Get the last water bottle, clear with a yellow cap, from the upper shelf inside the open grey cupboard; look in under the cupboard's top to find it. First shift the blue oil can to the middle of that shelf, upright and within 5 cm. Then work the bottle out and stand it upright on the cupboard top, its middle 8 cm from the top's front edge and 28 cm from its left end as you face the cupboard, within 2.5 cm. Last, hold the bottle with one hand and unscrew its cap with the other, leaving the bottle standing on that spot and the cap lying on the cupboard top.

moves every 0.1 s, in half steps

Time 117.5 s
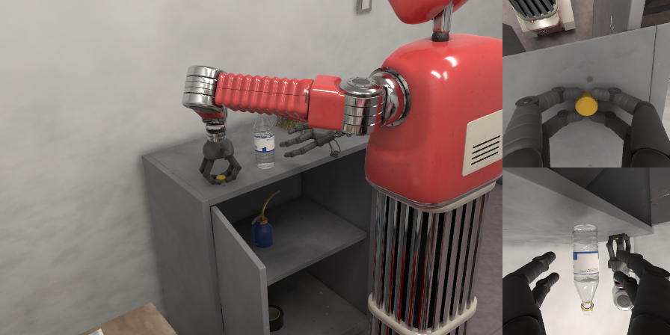C525 R522658630411536526472499404090t519447646i518553647m482553647r482447646e650664622 L464681613500600501408501462010t519513631i518487631m482490631r482512630e468584540

R554494483
R531496488
hold
hold
hold
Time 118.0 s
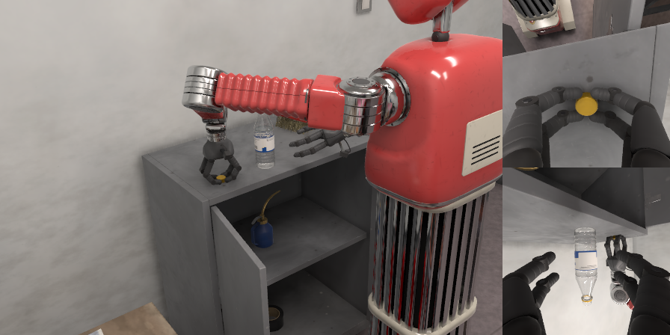C525 R528658628411536526472499404090t519447646i518553647m482553647r482447646e657665621 L464681613500600501408501462010t519513631i518487630m482490631r482512630e468584540

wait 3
R500498500
hold
hold
Li500501500m500501499
Lt500502500i500498500m500498499r500502500
Lt500507500i500494500m500492500r500507500
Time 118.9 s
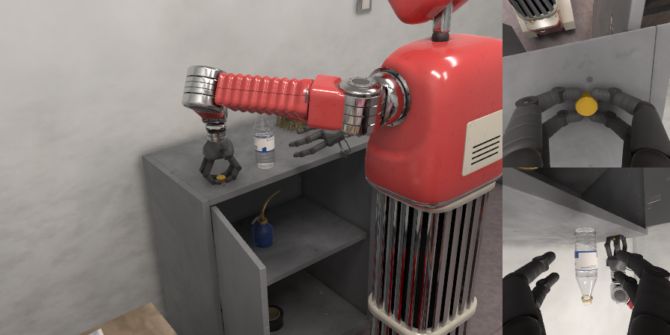C525 R528658628411536526472499404090t519447646i518553647m482553647r482447646e657665621 L464681613500600501408501462011t519513630i518486630m482489630r482513630e468584540

Lt500510500i500491500m500488500r500510500
R501498498 Lt500509501i500491500m500489500r500510500
Lt500507501i500492500m500491500
Lt499505501i500494500m500494500r500503500
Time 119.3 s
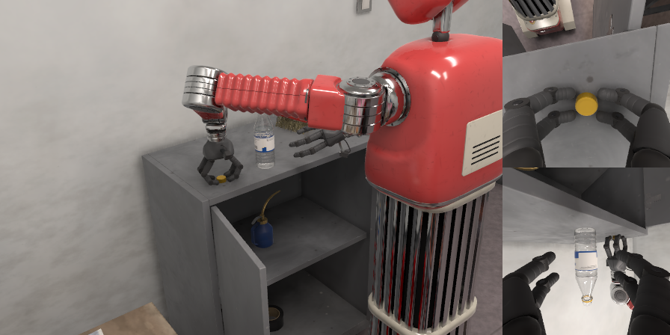C525 R528658628411536526472499404090t519447646i518553647m482553647r482447646e657665621 L464681613500600501408501462030t519523630i518477630m482477630r482523630e468584540

L498498499i500497500m500498500
L498496499t499503502i500499501
L501486498t500505501i500497501m500497501r500503501
L501472498t500505501i500498501m500498501
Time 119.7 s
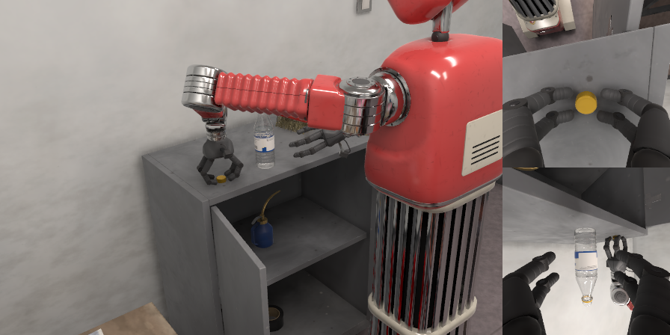C525 R528658628411536526472499404090t519447646i518553647m482553647r482447646e657665621 L464680613500600501408501462038t518527631i518474631m482474631r482524630e468583540

L501450498t501501499i500499500m500499500
L501430498t500498500r500501500
L500414500e501454486
L501414498t500498500
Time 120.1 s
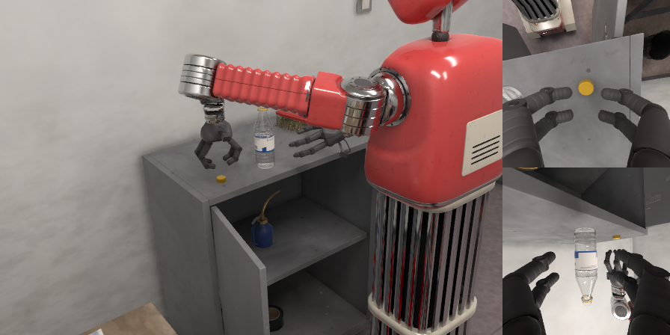C525 R528658628411536526472499404090t519447646i518553647m482553647r482447646e657665621 L464664613500600501408501462037t518527631i518474631m482474630r482526631e467576537

L501422498
L501438498
L501464498
hold
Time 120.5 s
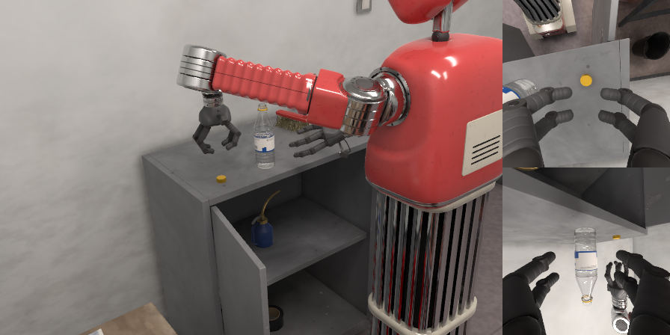C525 R528658628411536526472499404090t519447646i518553647m482553647r482447646e657665621 L464654613500600501408501462036t518526631i518474631m482474630r482526631e467570534

hold
hold
hold
hold
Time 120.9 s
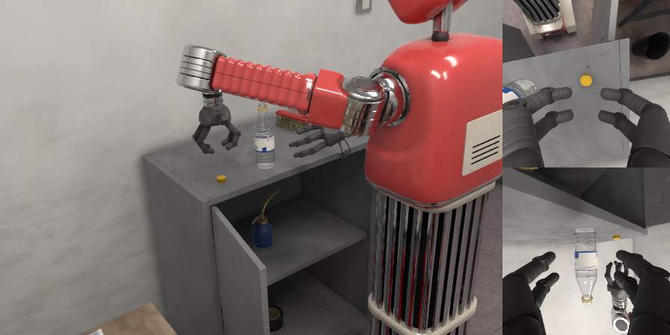C525 R528658628411536526472499404090t519447646i518553647m482553647r482447646e657665621 L464654613500600501408501462036t518526631i518474631m482474630r482526631e467570534

hold
hold
hold
hold
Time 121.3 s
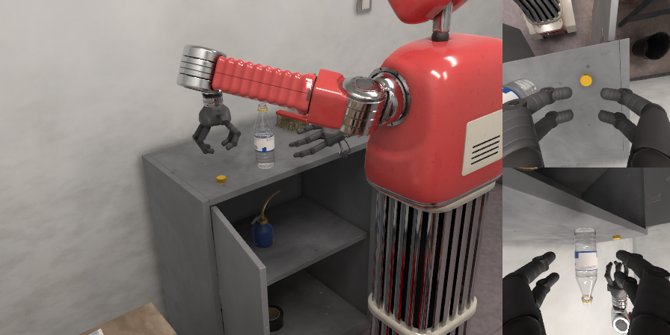C525 R528658628411536526472499404090t519447646i518553647m482553647r482447646e657665621 L464654613500600501408501462036t518526631i518474631m482474630r482526631e467570534

done
